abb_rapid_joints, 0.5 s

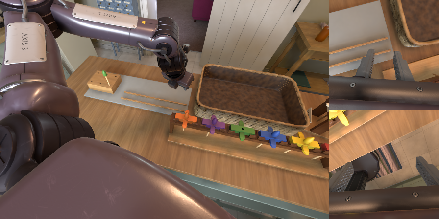R joints 140 51 -140 94 -80 28 122, 495 -364 1175, 0 0 -100, 0 -100 0, 110. L joints 120 59 -124 119 -62 -14 -32, 520 252 1094, 45 2 -89, 3 -100 0, 33. Torso joints 839. Base. Head 36 54. Camera 115 44 1543, 47 35 -81, 59 -80 0
T_ROB_R: MoveAbsJ [139.7,50.6,-140.3,93.6,-80.0,28.4,122.1], vmax, fine, tool0;
T_ROB_R: g_MoveTo 110.0;
T_ROB_L: MoveAbsJ [120.0,58.6,-123.9,119.1,-61.9,-13.9,-31.9], vmax, fine, tool0;
T_ROB_L: g_MoveTo 32.9;
Set_torso [839.1];
Set_base [0.0,0.0,0.0];
Set_head [36.4,54.2];

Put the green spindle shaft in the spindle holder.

T_ROB_R: MoveAbsJ [139.5,50.5,-140.3,93.4,-79.9,28.3,122.1], vmax, fine, tool0;
T_ROB_L: MoveAbsJ [122.3,86.2,-122.0,116.4,-67.3,-11.3,-60.8], vmax, fine, tool0;
Set_base [-0.1,0.0,0.0];
